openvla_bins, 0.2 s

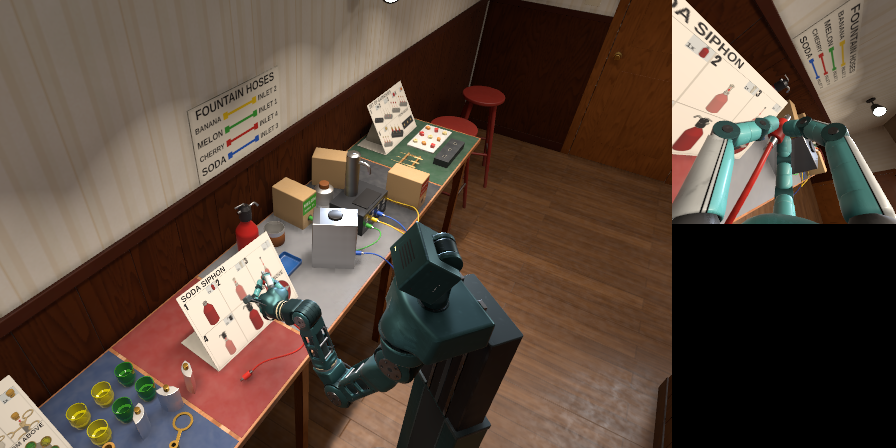R -223 175 1488, -37 -50 78, 80 -60 -1, 11, tips 0 -16 151, 6 4 147, -15 9 151. Base. Camera 2286, 4 -77 -64

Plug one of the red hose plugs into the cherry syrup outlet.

112 120 98 138 123 129 0 128 128 128 128 128 128 128 128 128 128 128 128
